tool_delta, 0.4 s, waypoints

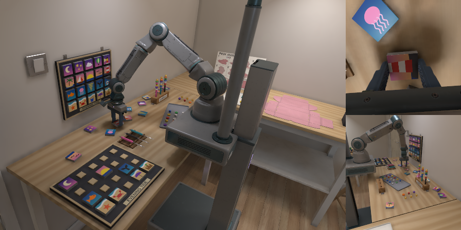R -254 709 1151, 0 100 0, -80 0 60, 49. Base. Camera 1536, 5 48 87, 100 -9 0

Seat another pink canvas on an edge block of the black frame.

R513482439500500525494
